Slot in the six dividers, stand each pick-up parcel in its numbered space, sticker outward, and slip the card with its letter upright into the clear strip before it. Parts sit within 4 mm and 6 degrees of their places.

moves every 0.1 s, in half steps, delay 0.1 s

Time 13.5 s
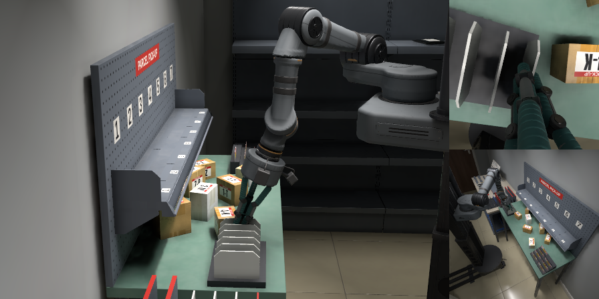C517 R507660609465594502423469556007e545534618

hold
hold
R501488502
R501474502
R495454504508502506500
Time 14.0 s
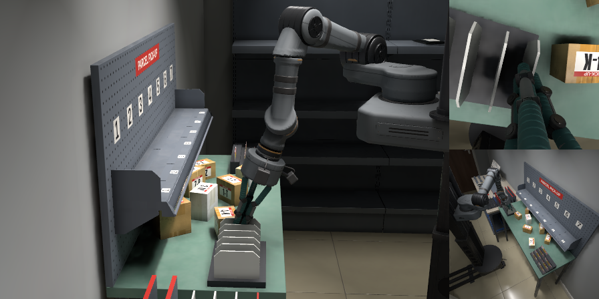C517 R507658609465594502423469556007e545532619

R487436506514504513500
R475414513519506515500
R463396525522510512500
R459388537519512507500
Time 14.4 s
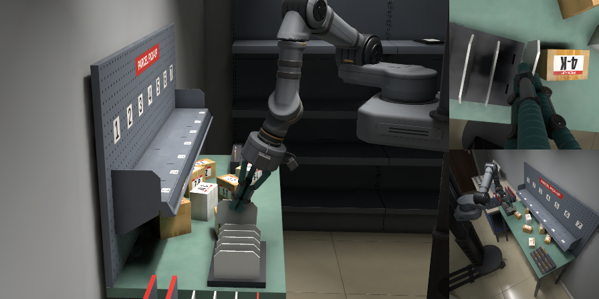C517 R503642612457590513427458554007e546517614

R458388543515510500500
R461394545507508496500
R460398543502508493500
R449410542498504492500
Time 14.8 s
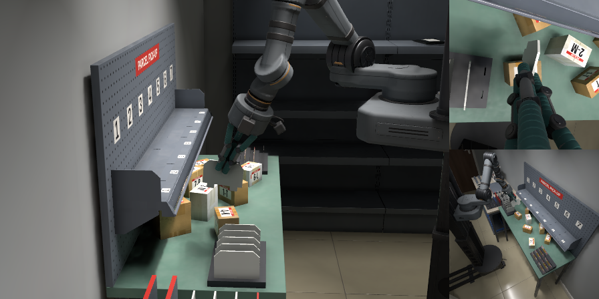C517 R495618622460589522431455556007e546498622

R439424540496500493500
R425438542492496494500
R403456547488492495500
R390474550485488498500
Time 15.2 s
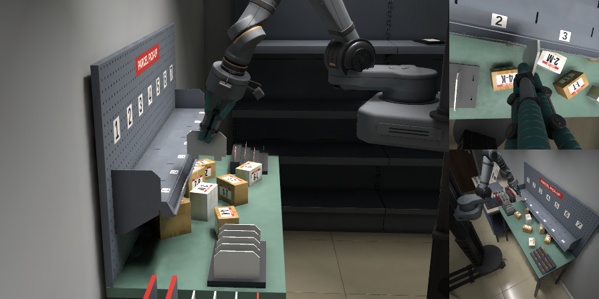C517 R481603630466593517428463558007e544495632

R398492544484486501500
R420502531486488502500
R452506516490492503500
R478506504
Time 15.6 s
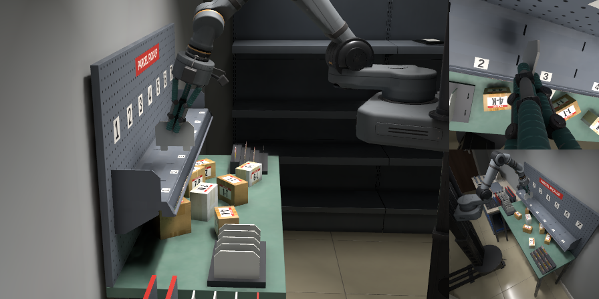C517 R461602639467594504422471556007e535502642

R494504500
hold
hold
R487514499
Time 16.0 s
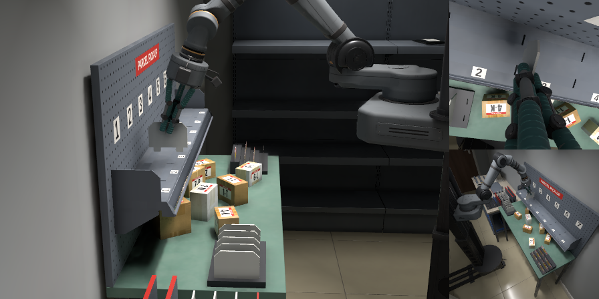C517 R460603639466594502422471555007e534502642

R475526499501500502500
R468532499
R471528500
R482518501
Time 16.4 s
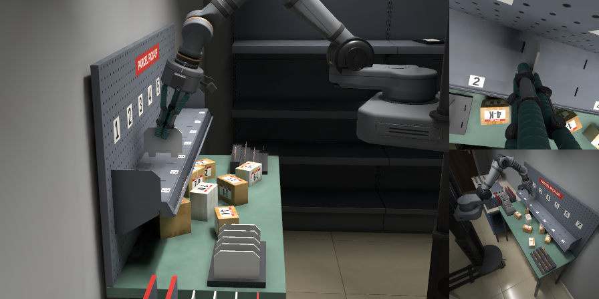C517 R454608639466594503422470555007e528508641

hold
hold
hold
hold
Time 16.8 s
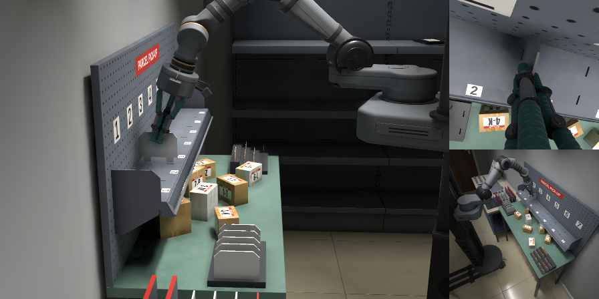C517 R453609639465594503422470555007e528509641

R500504500
R500508500
R500512500
R502512499
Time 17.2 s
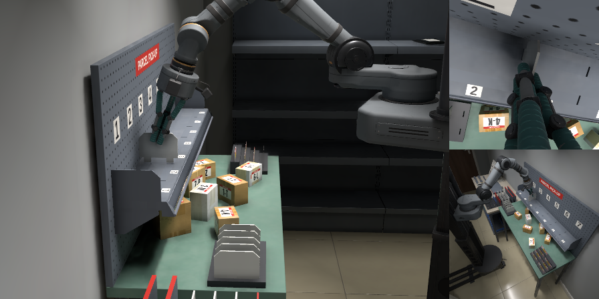C517 R453611639465594503422470555007e527509641

R502512499
R500510500
R500510500
R500510500
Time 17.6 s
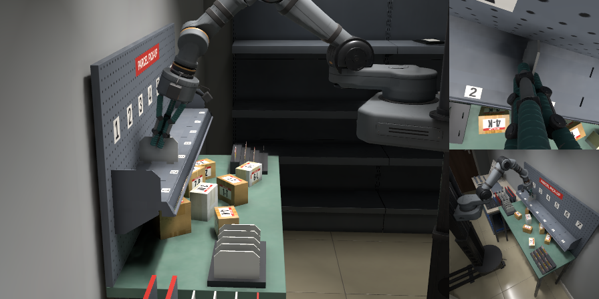C517 R453613639465594503422470555007e526510641

R500508500
hold
hold
R500502500500500500521
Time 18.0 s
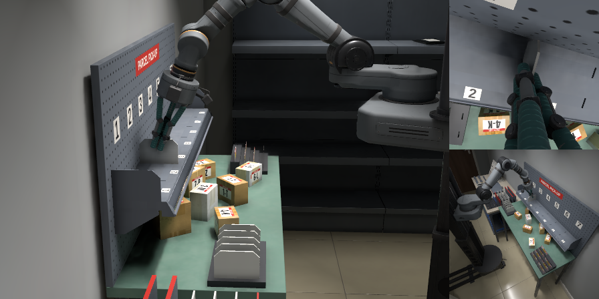C517 R453614639465594503422470555007e526511641

hold
hold
hold
hold
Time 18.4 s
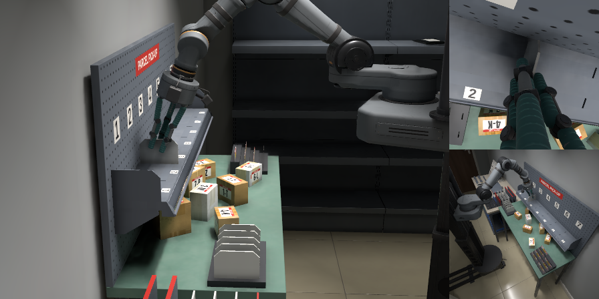C517 R453615639466594503422470555028e526511641

hold
hold
hold
hold
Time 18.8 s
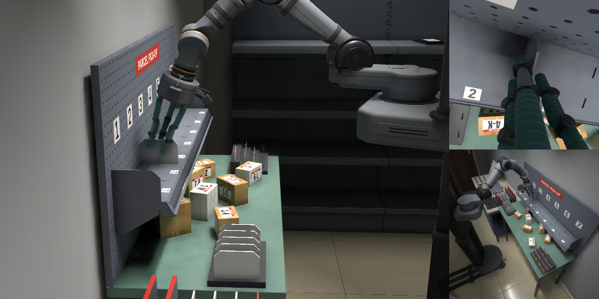C517 R453614639466594503422470555028e526511641

R512466499
R526434497
R545434483502502501500
R560458464505502503500
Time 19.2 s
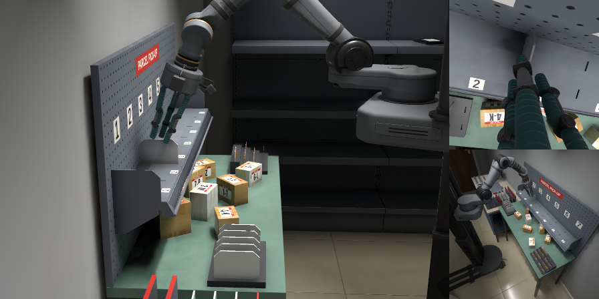C517 R459604638465594503423469556028e533503641

R577492441506502498500
R590520429507504496500
R597536424505504496500
R599542426503502495500
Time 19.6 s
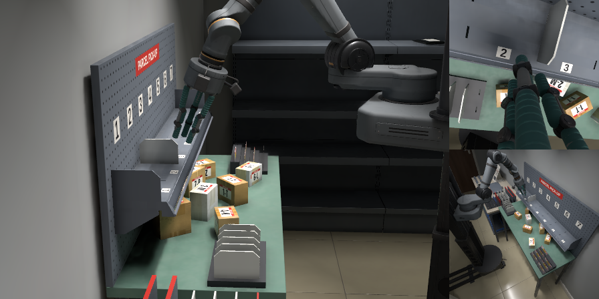C517 R477606623465593508424467556028e543496630

R599544430
R600544430
R599542432496500499500
R594542438494498500500
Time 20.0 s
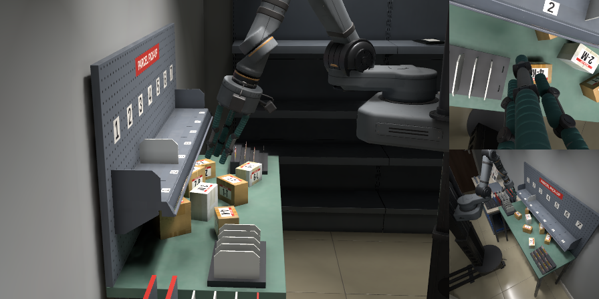C517 R498615608465593508424467555028e548496619

R583538449491498498500
R566530460491498496500
R535518477
R510506493
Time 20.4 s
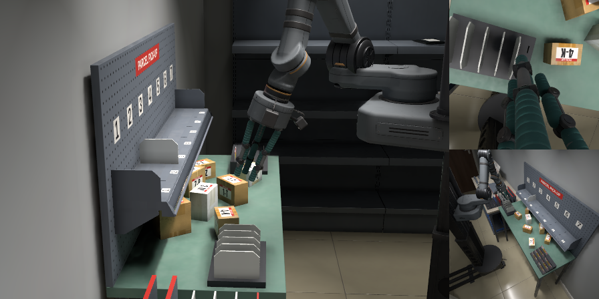C517 R512621599465594503423469555028e554499615

hold
hold
hold
hold
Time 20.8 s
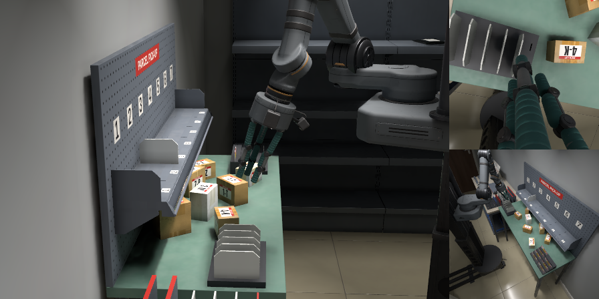C517 R512621599466594503422470556028e553499615

R500502500
R500510500e501510502
R500524500e501524502
R500540500e500538500
